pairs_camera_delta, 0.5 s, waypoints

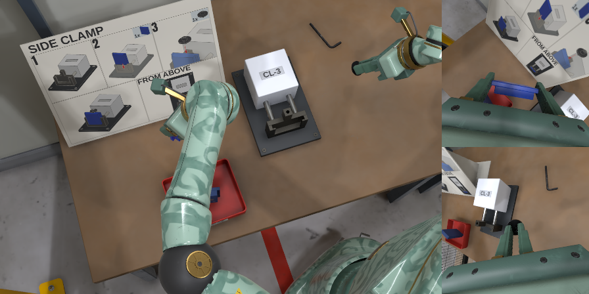R 321 -182 1211, -54 8 84, 69 -53 50, 12. L -88 -68 1111, -35 3 94, 59 -77 25, 79. Base. Camera 1273, 0 -31 -95

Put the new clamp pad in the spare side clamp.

R: position x=+0 y=+0 z=+0 grip=-12 | L: position x=+111 y=-22 z=-36 rotation rx=+0.1 ry=+5.0 rz=+13.8 grip=-10 | base forward=+0 left=+0 turn_left=+0.0
